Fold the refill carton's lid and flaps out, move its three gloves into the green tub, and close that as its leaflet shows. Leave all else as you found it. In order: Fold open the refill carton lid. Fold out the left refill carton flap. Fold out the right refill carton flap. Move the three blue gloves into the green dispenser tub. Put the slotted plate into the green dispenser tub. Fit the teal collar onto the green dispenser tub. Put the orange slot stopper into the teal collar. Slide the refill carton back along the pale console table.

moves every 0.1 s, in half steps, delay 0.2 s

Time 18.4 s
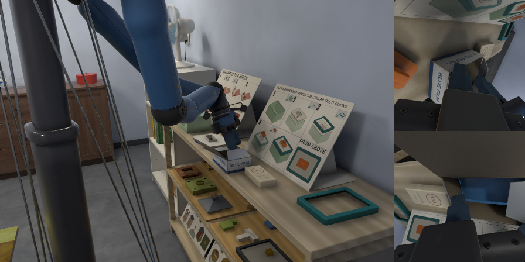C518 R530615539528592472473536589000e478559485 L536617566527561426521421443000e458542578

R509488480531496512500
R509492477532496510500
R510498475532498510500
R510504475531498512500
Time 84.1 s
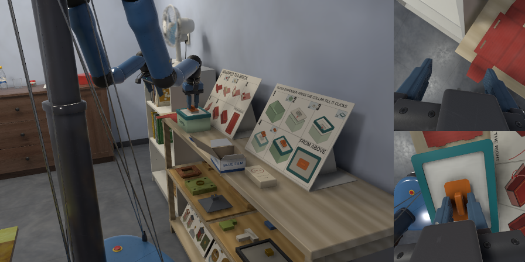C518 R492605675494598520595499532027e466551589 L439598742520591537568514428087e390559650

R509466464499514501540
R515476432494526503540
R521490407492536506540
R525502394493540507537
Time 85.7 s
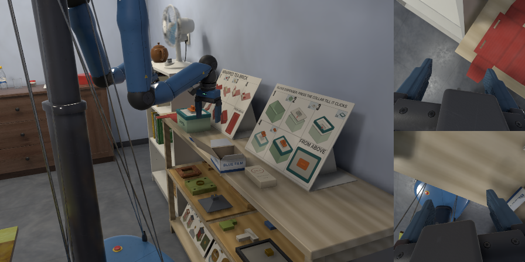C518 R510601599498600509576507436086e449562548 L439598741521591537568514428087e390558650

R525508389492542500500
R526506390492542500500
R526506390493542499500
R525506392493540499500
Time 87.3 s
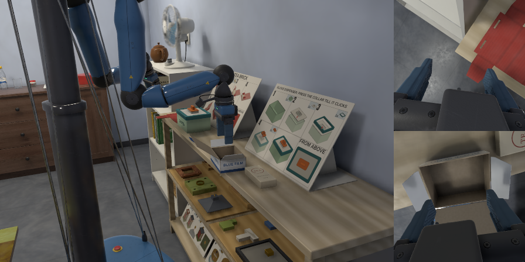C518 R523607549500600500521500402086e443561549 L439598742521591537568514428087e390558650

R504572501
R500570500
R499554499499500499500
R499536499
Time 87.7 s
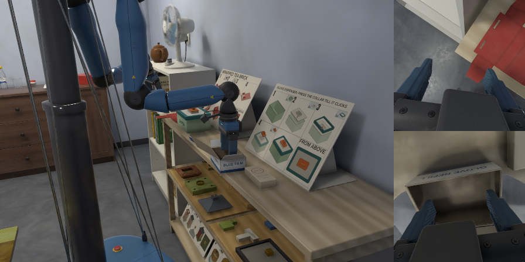C518 R525622549499600500521501402086e446562549 L439598742520591537568514428087e390559650

R500528500
R501524501
R511514502500496500500
R521512506500492500500
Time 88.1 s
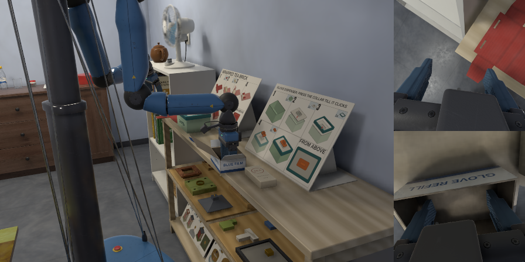C518 R525630549500600500521500402086e446562549 L439598742521591537568514428087e390558650

R529512508500490500500
R531512507500490500500
R529512508500492500500
R529512508500492500500
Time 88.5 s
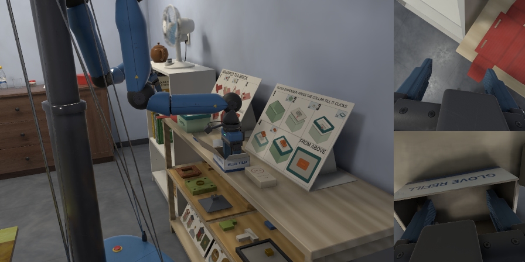C518 R529630550500600500527500404086e450562549 L439598742521591537568514428087e390558650

R529512508500490500500
R526510508500490500500
R517502505
R509490503
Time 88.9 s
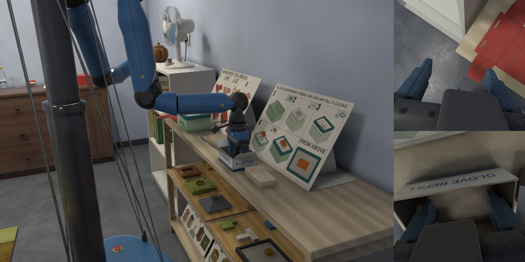C518 R535630552500600500533500406086e456562550 L439598742521591537568514428087e390558650

R503468500
R499444499
R497430500
R497426500
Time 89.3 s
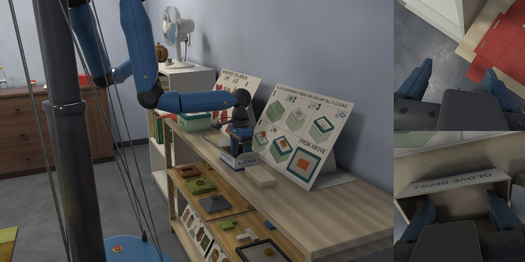C518 R537626552500600500534500406086e457562550 L440598742520591537568514428087e390559650

R500426500
R503432500
R503460500
R500488500
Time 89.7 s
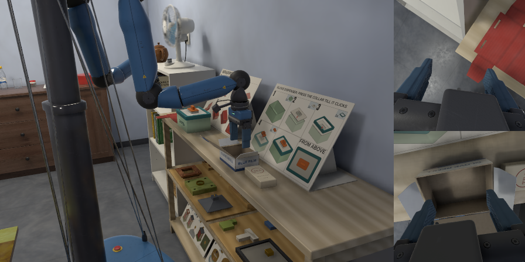C518 R536609552500600500534500406086e457562550 L439598742521591537568514428087e390559650

hold
hold
R499494499
R502488504500498497500
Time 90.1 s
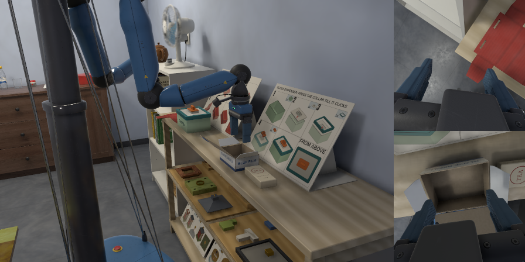C518 R536606552500600500534500406086e458561550 L439598742520591537568514428087e390559650

R512492531504486484500
R520498560506472470500
R524502577506466462500
R525504581506464459500
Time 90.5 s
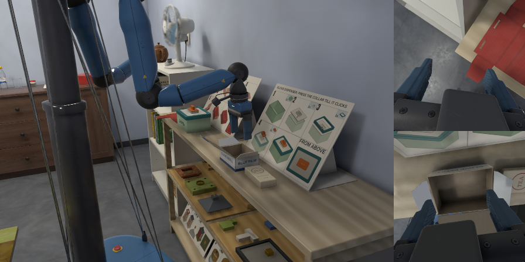C518 R538604557508600502541498409086e456562550 L439598741520591537568514428087e390558650

R525504576504466460500
R522502564502472466500
R514500538501484479500
hold
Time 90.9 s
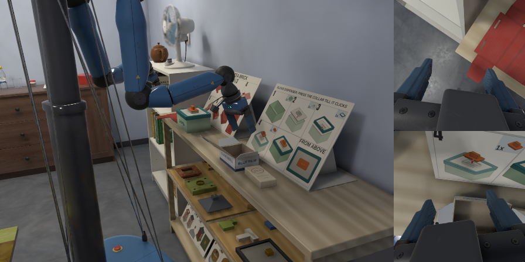C518 R543605574535593510561486422086e447562549 L439598742520591537568514428087e390558650

hold
R500500500
hold
hold
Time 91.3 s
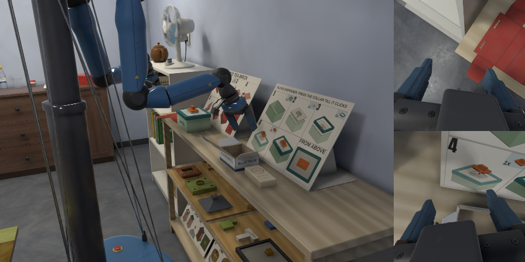C518 R545605577540591512564482425086e445562548 L439598742520591537568514428087e390558650

hold
hold
hold
hold
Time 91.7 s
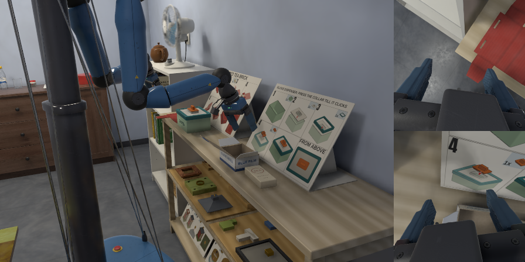C518 R545605577540591512564482425086e445562548 L439598742520591537568514428087e390558650

hold
hold
hold
hold
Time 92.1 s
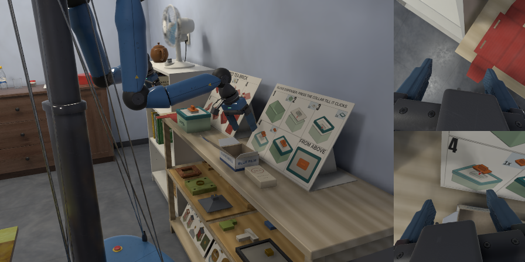C518 R545605577540591512564482425086e445562548 L439598742520591537568514428087e390558650

done
